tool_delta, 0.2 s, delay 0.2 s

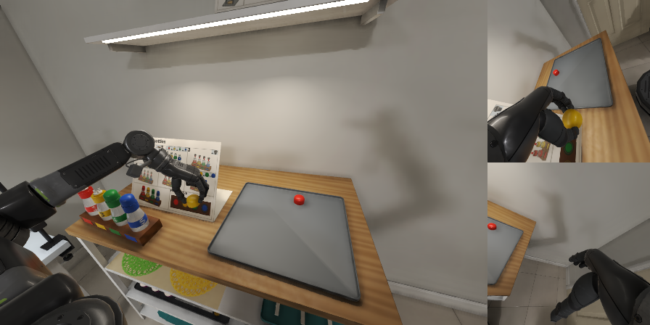R 375 103 113, 0 100 0, 64 0 77, 96, tips 15 -12 123, 21 106 124, 4 106 125, -13 107 122, -28 104 102. L -190 363 434, 0 100 -1, -99 0 -15, 33, tips 15 -23 124, 24 -70 125, 6 -71 125, -10 -42 56, -22 -42 51. Base. Camera 511, -4 49 87, 100 7 0

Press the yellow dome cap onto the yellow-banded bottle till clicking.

R500500500t500500500 L440586473500500470485t503468489i498517495m500516494r500500500l501501501 B500500500
